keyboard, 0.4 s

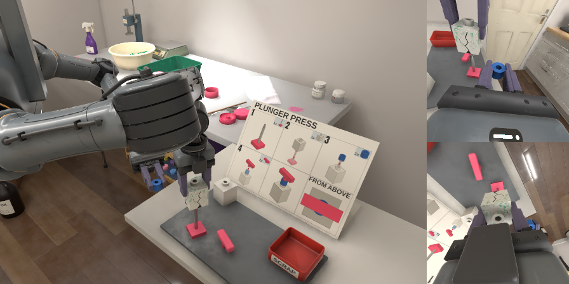R -47 560 657, 0 100 0, -91 0 -42, 53. L -158 591 705, 40 26 -88, -91 0 -42, 26. Base. Camera 741, 0 54 84, 100 0 0

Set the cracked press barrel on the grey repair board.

R> d34 f3 w15 x10 L> x26
